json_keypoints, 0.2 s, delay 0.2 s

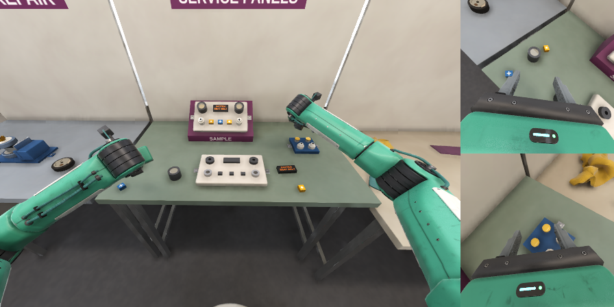R 826 -359 104, 50 -50 -71, -70 -71 0, 71. L 556 329 123, 63 39 -67, 57 -82 6, 72. Base. Head 0 40. Camera 141 1 515, 76 0 -65, 0 -100 0
{"right": {"points": [766.3, -299.1, 188.9, 858.4, -326.3, 103.8, 794.6, -391.1, 104.1]}, "left": {"points": [480.2, 282.5, 203.1, 582.6, 291.8, 126.0, 530.0, 367.1, 120.1]}, "base": [0.0, 0.0, 0.000], "head": [0.001, 0.697]}

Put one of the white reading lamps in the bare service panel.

{"right": {"points": [777.0, -295.5, 177.2, 866.8, -323.7, 89.9, 801.2, -386.8, 90.3]}, "left": {"points": [484.1, 328.3, 159.8, 573.6, 359.6, 73.1, 504.5, 420.4, 72.5]}, "base": [0.0, -0.1, 0.000], "head": [-0.001, 0.697]}
